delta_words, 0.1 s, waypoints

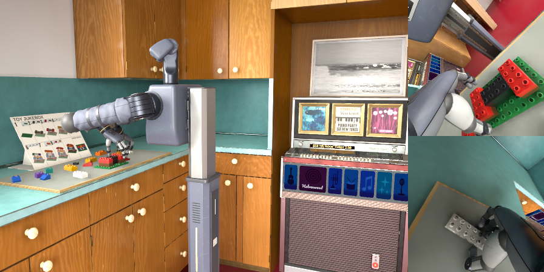R -494 405 2248, 0 100 0, 63 0 78, 27, tips 16 18 106, 16 76 107, 6 44 74, -10 40 66, -22 39 60. L -460 353 1889, 8 98 20, -92 -1 39, 85, tips 15 3 124, 23 -97 125, 7 -97 125, -10 -41 65, -22 -39 59. Base. Camera 413, 0 13 99, 100 1 0

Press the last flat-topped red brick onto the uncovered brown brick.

R left 1 tipaway 0 close 1t500500500i499501501m500500500r500500500l500500500 L left 1 up 26 away 1 tipaway 0 close 1t500500500i500500500m500500500r500500500l500500500 B500500500
